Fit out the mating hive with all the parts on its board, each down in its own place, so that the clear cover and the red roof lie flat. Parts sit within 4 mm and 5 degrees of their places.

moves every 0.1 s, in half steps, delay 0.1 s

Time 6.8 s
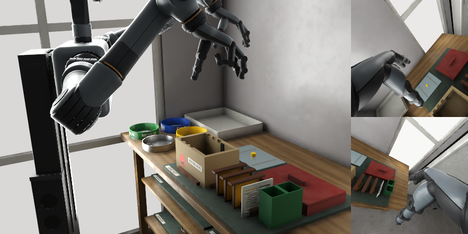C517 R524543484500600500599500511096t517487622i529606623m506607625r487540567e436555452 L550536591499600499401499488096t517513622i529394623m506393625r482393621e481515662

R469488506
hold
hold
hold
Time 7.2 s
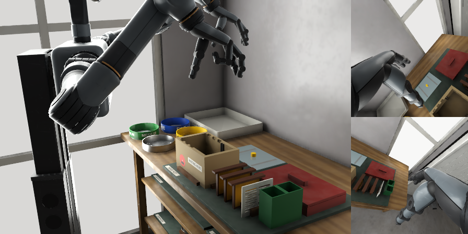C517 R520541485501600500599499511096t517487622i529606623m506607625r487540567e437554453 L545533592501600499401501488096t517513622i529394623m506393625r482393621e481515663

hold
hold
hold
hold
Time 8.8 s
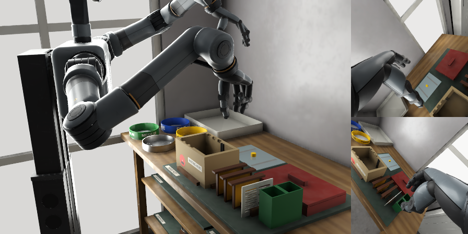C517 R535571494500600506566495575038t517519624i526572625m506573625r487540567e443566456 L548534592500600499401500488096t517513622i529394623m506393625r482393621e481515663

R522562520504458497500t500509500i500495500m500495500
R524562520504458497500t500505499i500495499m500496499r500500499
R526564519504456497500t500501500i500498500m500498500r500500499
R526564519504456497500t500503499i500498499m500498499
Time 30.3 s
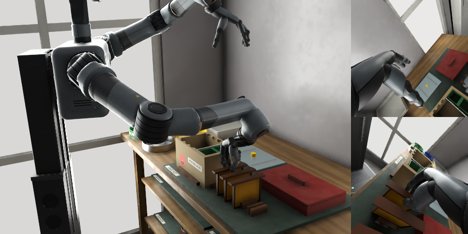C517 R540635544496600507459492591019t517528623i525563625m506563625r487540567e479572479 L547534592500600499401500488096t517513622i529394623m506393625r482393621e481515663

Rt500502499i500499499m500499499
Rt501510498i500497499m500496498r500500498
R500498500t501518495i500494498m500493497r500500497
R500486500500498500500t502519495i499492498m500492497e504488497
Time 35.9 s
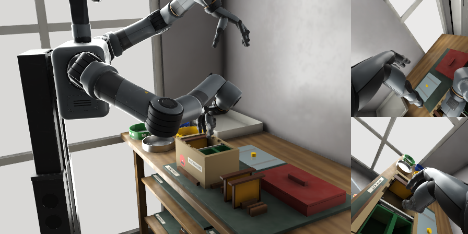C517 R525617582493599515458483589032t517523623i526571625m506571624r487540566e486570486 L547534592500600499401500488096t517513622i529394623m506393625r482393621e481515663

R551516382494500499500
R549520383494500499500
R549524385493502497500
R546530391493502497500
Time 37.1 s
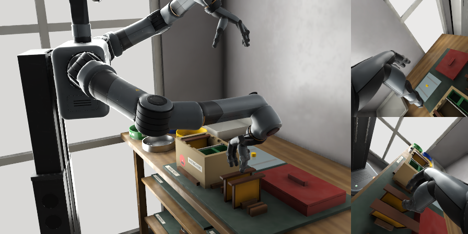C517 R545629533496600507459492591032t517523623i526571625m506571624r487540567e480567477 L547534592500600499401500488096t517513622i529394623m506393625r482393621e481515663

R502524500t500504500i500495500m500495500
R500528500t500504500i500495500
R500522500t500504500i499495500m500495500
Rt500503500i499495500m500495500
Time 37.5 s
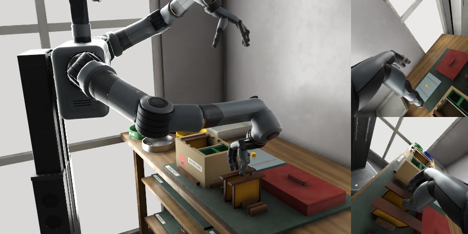C517 R546634532496600507459492591025t517526623i525567625m506567624r487540567e481569478 L547534592500600499401500488096t517513622i529394623m506393625r482393621e481515663

R498502500t500503500i499495500m500495500
Rt500503500i499494500m500495500
R500500500t500499500i499494500m500499500
Rt500504499i500498499m500499499
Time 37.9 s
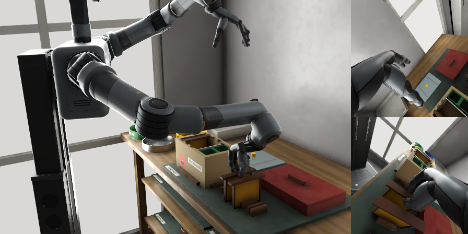C517 R545635532496600507459492591018t517528624i525562625m506562625r487540567e481569479 L547534592500600499401500488096t517513622i529394623m506393625r482393621e481515663

R500498502t501511497i500496498m500496498r500500498
R500486502t502519495i500494497m500493497r500500497
R500470500t502519495i499492497m500492497
R500444500i499491497m500491497r500500497
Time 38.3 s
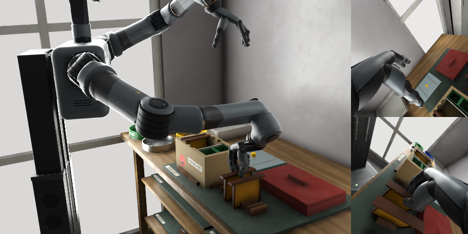C517 R546634533496600507459492591016t517529623i525561625m506561624r487540565e481569478 L547535592500600499401500488096t517513622i529394623m506393625r482393621e481515663

R498422502i499490497r500500497
R493404516m500491496
R484400536r500500497e502460487
R475410560e505464493
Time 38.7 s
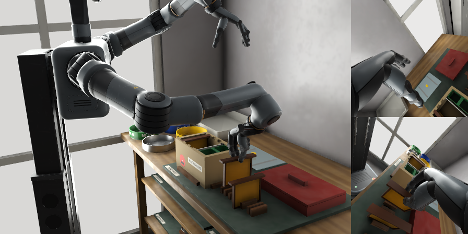C517 R545618534497600507459492591015t517530623i525561625m506561625r487540562e480564475 L547534592500600499401500488096t517513622i529394623m506393625r482393621e481515663

R467428582502498502500
R459448595505498503500r500501498
R457464604
R455480606504500501500
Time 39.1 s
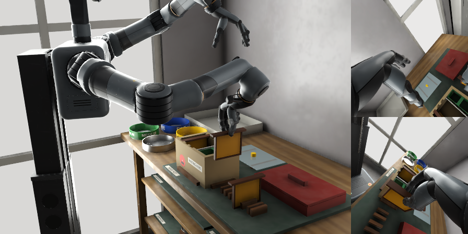C517 R538602550496600509458490590015t517529623i525561625m506560624r487540559e482559475 L547534592500600499401500488096t517513622i529394623m506393625r482393621e481515663

R455490606504500501500r500501498e521508526
R454498609504500501500e525510534
R454502609504500501500e526514540
R456508602504500501500e524518542
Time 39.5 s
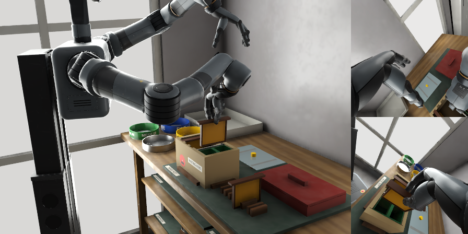C517 R528599574495599511459488590015t517529623i525561625m506560624r487542557e487561482 L547534592500600499401500488096t517513622i529394623m506393625r482393621e481515663

R464510588504502501500e522518541
R472510565e514516530
R481506540e508510519
R491504518502500500500e504504509
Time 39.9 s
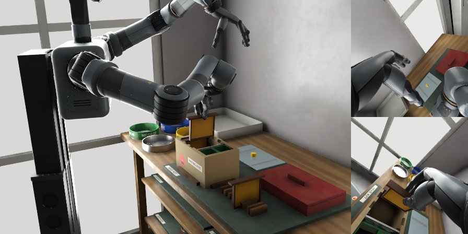C517 R520602593494599513459486590015t517529623i525561625m506560624r487542557e492564491 L547535592500600499401500488096t517513622i529394623m506393625r482393621e481515663

Re500500500
hold
hold
R498510500498498498500
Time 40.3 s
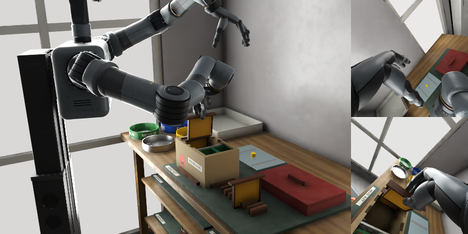C517 R519602596494599513459485590015t517529623i525561625m506560624r487542557e492564492 L547534592500600499401500488096t517513622i529394623m506393625r482393621e481515663

R498524502495496497500
R498546502
R498566500
R500576500
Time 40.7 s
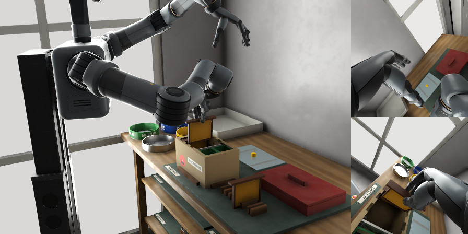C517 R519608596495599511458488590015t517529623i525561625m506560624r487542557e492566493 L547534592500600499401500488096t517513622i529394623m506393625r482393621e481515663

R500574500
R500560500
R498544500
R500530500
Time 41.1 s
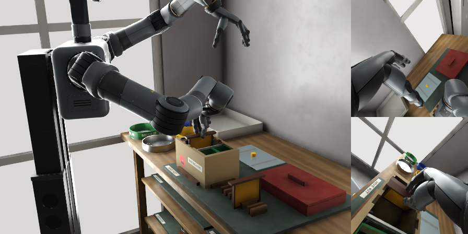C517 R519623596495599511458488590015t517529623i525561625m506560624r487542557e490573494 L547534592500600499401500488096t517513622i529394623m506393625r482393621e481515663

R500518500
R500510500
R500508498
hold
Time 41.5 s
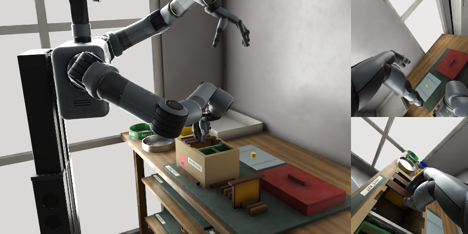C517 R519628596495599511458488590015t517529623i525561625m506560624r487542557e489575495 L547534592500600499401500488096t517513622i529394623m506393625r482393621e481515663

hold
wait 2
R500500500t501514496i499493498m500494498r500501500
R500502500t500505499i500498499m500498499
Rt500499500i500501500m500501500r500499500
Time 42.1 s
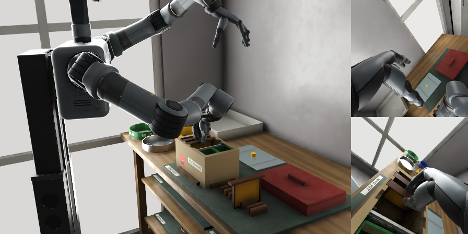C517 R519629596495599511458488590015t517529623i525561625m506561624r487542556e489575495 L547534592500600499401500488096t517513622i529394623m506393625r482393621e481515663

Rt500499500i500501500m500501500r500499500
R500500498t500498500i500502500m500502500
R502498498t500498500i500502500m500502500
R502482498t500494500i501507500m500507500r500500502e506486497
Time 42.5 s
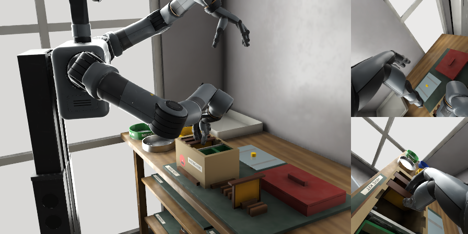C517 R519629596495599511458488590019t517527624i525563625m506563625r487542557e489575495 L547534592500600499401500488096t517513622i529394623m506393625r482393621e481515663

R501464496i501508500m500508500r500499505
R507456482t500497500r500499507
R514460467498500500500i500503500m500503500r500499506
R527472438r500500505
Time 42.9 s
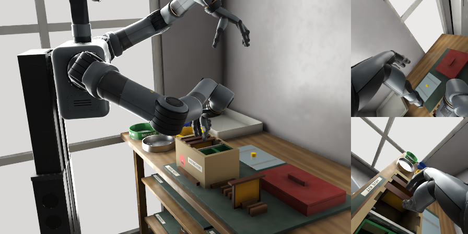C517 R520623594495599511458488590032t517522624i526570625m506570625r487541561e490572493 L547534592500600499401500488096t517513622i529394623m506393625r482393621e481515663

R536484412
R544494398498500500500r500500502
R547500393498500498500e478480459
R546508391r500500501e479480463
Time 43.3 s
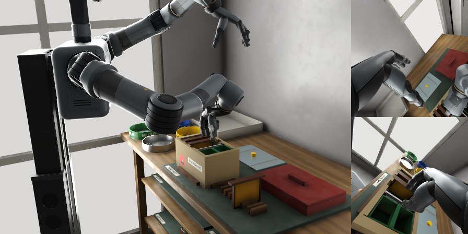C517 R527618576495599510458489590032t517523624i526571625m506571625r487540566e486568484 L547534592500600499401500488096t517513622i529394623m506393625r482393621e481515663

R546512391498502500500e482484471
R545514394496502501500e486488478
R545516394e489492486
R545520396e495496493
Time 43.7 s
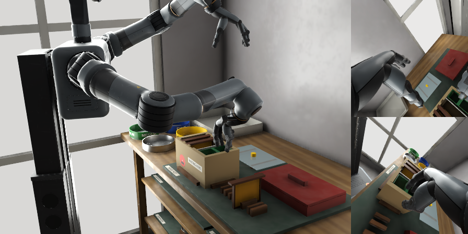C517 R537620552496600509459490590032t517523624i526571625m506571625r487540567e482565477 L547534592500600499401500488096t517513622i529394623m506393625r482393621e481515663

R545522396498500498500
R541526405
R535526418496502501500
R524524443
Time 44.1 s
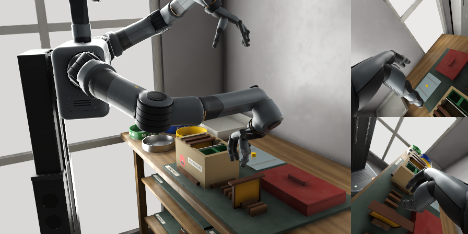C517 R547625530497600508458491591032t517523624i526571625m506571625r487540567e481565477 L547534592500600499401500488096t517513622i529394623m506393625r482393621e481515663

R514520469498500498500
R506512487
R501504496
hold
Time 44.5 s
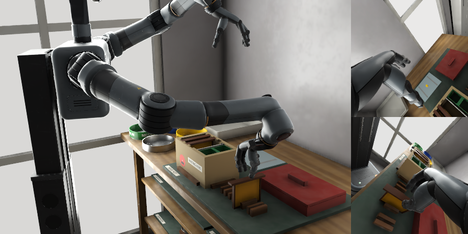C517 R551629521497600507459492591032t517523624i526571625m506571625r487540567e482566479 L547535592500600499401500488096t517513622i529394623m506393625r482393621e481515663

hold
R500512502t500503500i500496500m500497500
R500524502t500505500i499494500m500495500
R498526500t500505500m500495500
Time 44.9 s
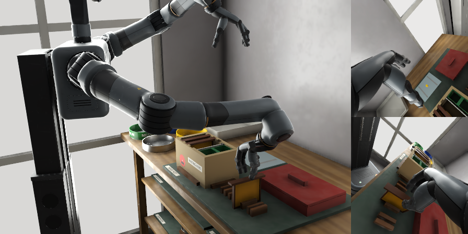C517 R551631521497600507459492591029t517524624i526569625m506570625r487540567e482566479 L547534592500600499401500488096t517513622i529394623m506393625r482393621e481515663

R498520500t500504500i499494500m500495500
R500512500500500500500t500504500i499494500m500495500
Rt500504500i499494500m500495500
Rt500499500i500498500m500495500
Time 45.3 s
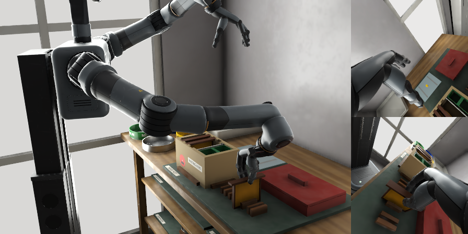C517 R551635521497600507459492591018t517528624i525563625m506564625r487540567e483568480 L547534592500600499401500488096t517513622i529394623m506393625r482393621e481515663

Rt500501499i500497499m500499499
Rt501509498i500495498m500497498r500500499
R500498500t502517495i499492497m500495497r500500497
R500486500t502521494i499490497m500493497
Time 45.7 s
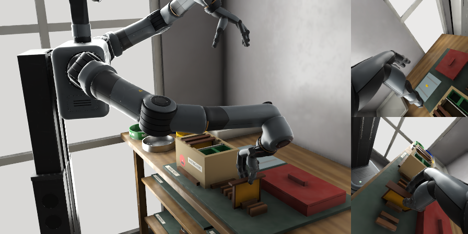C517 R551635521497600507459492591016t517528623i525561625m506562624r487541566e483568480 L547534592500600499401500488096t517513622i529394623m506393625r482393621e481515663

R498468500t502519494m500492497r500500497
R498444502r500500497e497472484
R497422507r500500497e496462480
R490406524r500500497e494460479
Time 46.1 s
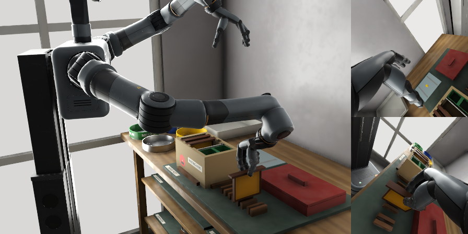C517 R551626522497600507459492591015t516530623i525561625m506561624r487541562e482565478 L547534592500600499401500488096t517513622i529394623m506393625r482393621e481515663

R480406545502500502500
R470416569r500501497
R464432586503498504500
R460448597
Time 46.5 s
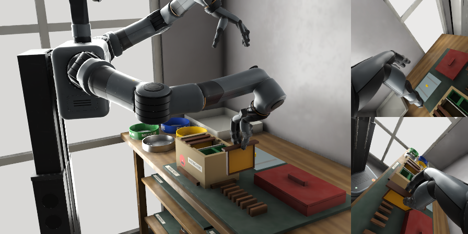C517 R546607533496600508459491591015t516530623i525561625m506561624r487541559e481558474 L547534592500600499401500488096t517513622i529394623m506393625r482393621e481515663

R457464604504500501500r500501498e507492505
R454476609504500501500
R453486607505500503500
R454492609
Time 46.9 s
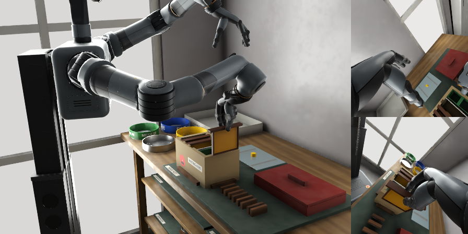C517 R536600556495599510458489590015t516530623i525561625m506561624r486542557e483557476 L547534592500600499401500488096t517513622i529394623m506393625r482393621e481516662

R456500608504500501500
R456504602506500501500e523512532
R462508589
R472510565
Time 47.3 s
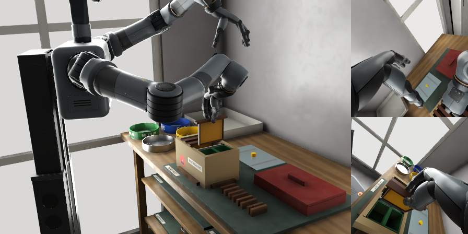C517 R526600579494599513458486590015t516530623i525561625m506561624r486542557e488560483 L547534592500600499401500488096t517513622i529394623m506393625r482393621e481515662

R483510540
R491504518502500500500
hold
R500500498
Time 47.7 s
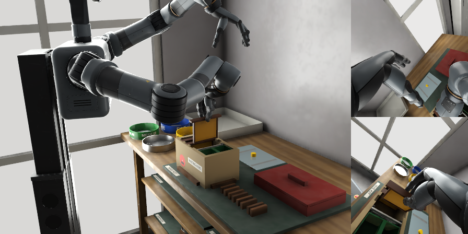C517 R523602587494599513458485590015t516530623i525561625m506561624r486542557e490562487 L547534592500600499401500488096t517513622i529394623m506393625r482393621e481515663

hold
hold
hold
R500510500498502502500
R500526502497502505500
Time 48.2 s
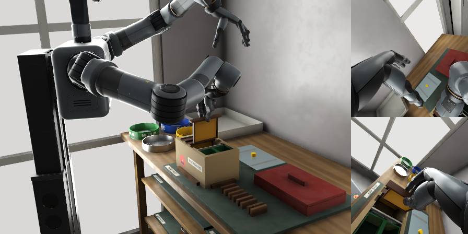C517 R523602587494599513459485590015t516530623i525561625m506561624r486542557e490562487 L547534592500600499401500488096t517513622i529394623m506393625r482393621e481515663

R500548502
R500566500
R500576500
R500572500e493524505
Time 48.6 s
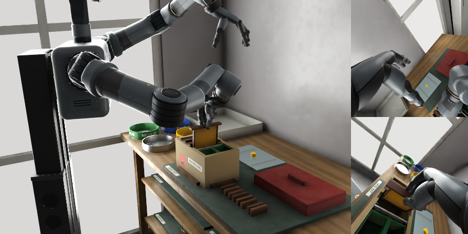C517 R523612587492599512460486590015t516530623i525561625m506561624r486542557e489566488 L547534592500600499401500488096t517513622i529394623m506393625r482393621e481515663

R500560500
R500546500
R498530500
R500518500
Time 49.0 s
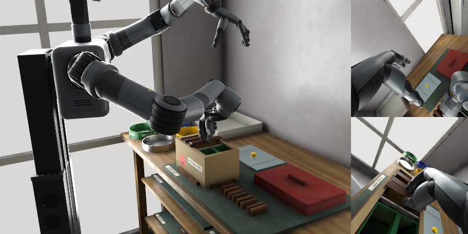C517 R523626587491599512460485590015t516530623i525561625m506561624r486542557e488571490 L547534592500600499401500488096t517513622i529394623m506393625r482393621e481515663

R500512500
R500508500
hold
hold
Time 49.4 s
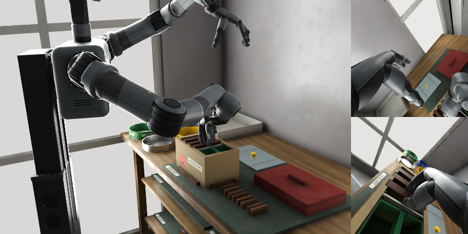C517 R524629587492599512460486590015t516530623i525561625m506561624r486542557e488573491 L547534592500600499401500488096t517513622i529394623m506393625r482393621e481515663

hold
R498500500t501509498i500494499m500496499
R498502500t500501500i500499500m500499500
Rt500499500i500501500m500501500
Rt500498500i500502500m500502500
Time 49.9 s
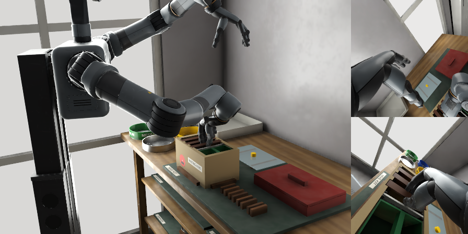C517 R523629587492599512460486590016t516529623i525562626m506562625r486542557e488573491 L547534592500600499401500488096t517513622i529394623m506393625r482393621e481515663

Rt500498500i500502500
R500498500t500498500i500503500m500503500
R500480500t500495500i501507499m500506500r500499504
R502460500500502500500t501494500i501506499r500499505
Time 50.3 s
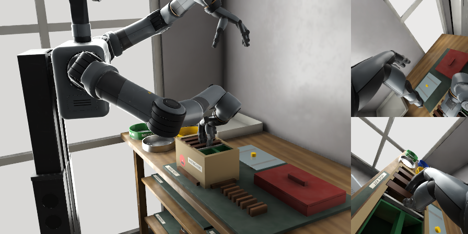C517 R523629587492599512460486590020t516527623i525564626m506564625r486542557e488573490 L547534592500600499401500488096t517513622i529394623m506393625r482393621e481515663

R511444506500510500500t501498500i500504499r500500506
R525440514498520500500i500501500m500501500r500499506
R543458522496532501500t500502500r500499505e516474507
R557482530496542499500
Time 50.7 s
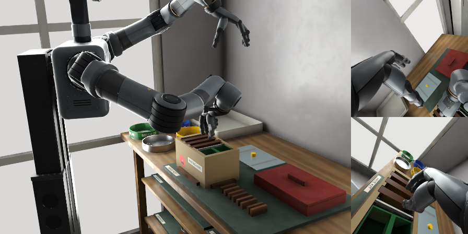C517 R526618588493599512467486593030t517523623i526570625m506569625r487541563e489569489 L547534592500600499401500488096t517513622i529394623m506393625r482393621e481515663

R563504533498546498500
R564516535498548498500r500500501
R562526535496548499500
R562530535496548499500
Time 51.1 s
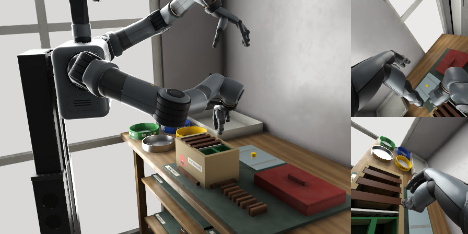C517 R540618595497599511499489599029t517524623i526569625m506569625r487540566e492567494 L547534592500600499401500488096t517513622i529394623m506393625r482393621e481515663

R564536535498550498500
R564540537498550498500
R564544537496548499500
R564546535495548497500
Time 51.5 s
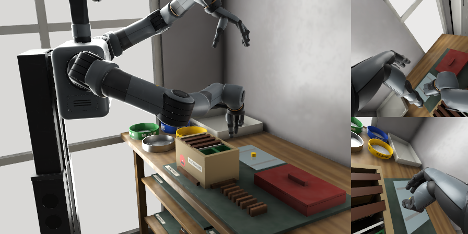C517 R554625602500600509535492593029t517524623i526569625m506569625r487540567e495570503 L547534592500600499401500488096t517513622i529394623m506393625r482393621e481515663

R562550535497550496500
R562556535498550498500
R559562533496546499500
R555562530495542497500
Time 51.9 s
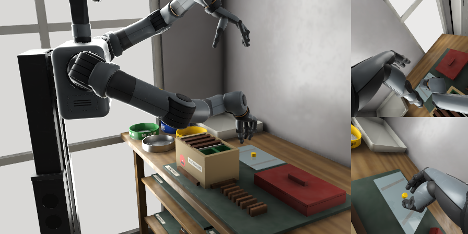C517 R568635610503600506566494575029t517524623i526569625m506569625r487540567e496576518 L547534592500600499401500488096t517513622i529394623m506393625r482393621e481515663

R537554521497530496500
R521542512498518498500
R509522504
R502506502500502498500
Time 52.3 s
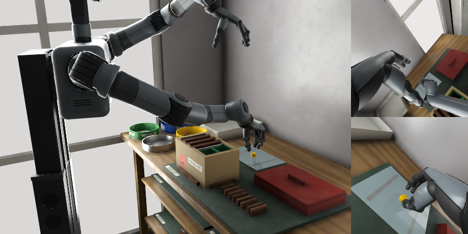C517 R577646614504600503582495558028t517524623i526569625m506569625r487540567e493580536 L547535592500600499401500488096t517513622i529394623m506393625r482393621e481515663

hold
hold
R498522500t500502500i500497500m500497500
R498540498500502500500t500505500i499495500m500495500
